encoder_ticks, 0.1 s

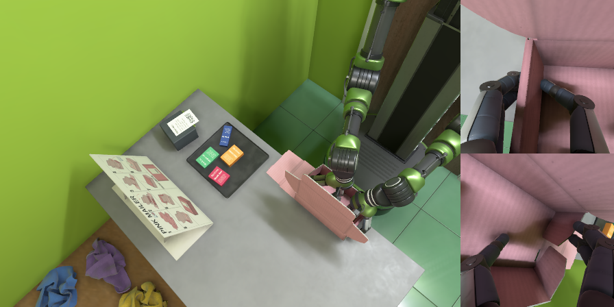R joints -26 22 80 11 -95 81, 601 -20 47, 39 -34 -85, 45 -74 50, 99, tips 0 -55 145, 12 63 145, -12 59 147. L joints -5 5 92 32 -64 74, 628 147 25, 61 15 -78, 2 -99 -17, 10, tips 0 12 141, 12 -16 145, -12 -14 144. Torso joints 654. Base. Camera 1033 159 1304, -23 -38 -90, -71 70 -12
1755,2295,2953,2170,966,2967,99,0,-55,145,12,63,145,-12,59,147,1988,2101,3100,2408,1319,2891,10,0,12,141,12,-16,145,-12,-14,144,654,0,0,2048

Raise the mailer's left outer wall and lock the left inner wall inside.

1754,2294,2928,2151,985,2962,100,0,-59,146,12,56,147,-12,58,147,1990,2105,3097,2409,1310,2889,0,0,-4,134,12,10,133,-12,5,136,653,0,0,2048
